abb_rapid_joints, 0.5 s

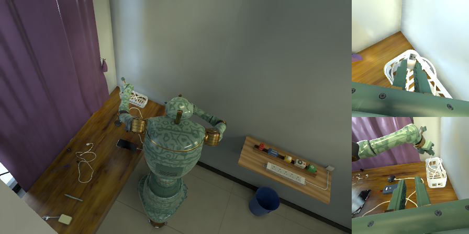R joints 58 26 -75 95 -71 23 -67, 472 100 488, 14 97 -18, 99 -14 2, 19. L joints 45 31 -16 61 35 -67 47, 667 485 375, 60 29 -74, 44 -90 1, 14. Torso joints 345. Base. Camera -886 57 2120, 61 -3 -80, 11 -99 12
T_ROB_R: MoveAbsJ [58.4,25.8,-74.8,94.9,-71.3,22.9,-67.0], vmax, fine, tool0;
T_ROB_R: g_MoveTo 18.6;
T_ROB_L: MoveAbsJ [45.4,31.0,-16.1,60.6,34.6,-67.5,46.7], vmax, fine, tool0;
T_ROB_L: g_MoveTo 14.4;
Set_torso [344.8];
Set_base [0.0,0.0,0.0];

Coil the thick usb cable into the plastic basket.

T_ROB_R: MoveAbsJ [58.3,25.7,-74.8,94.9,-71.2,23.0,-67.1], vmax, fine, tool0;
T_ROB_L: MoveAbsJ [50.0,27.2,-16.6,52.0,31.7,-69.7,50.8], vmax, fine, tool0;
T_ROB_L: g_MoveTo 4.9;
Set_base [0.0,-0.1,0.0];
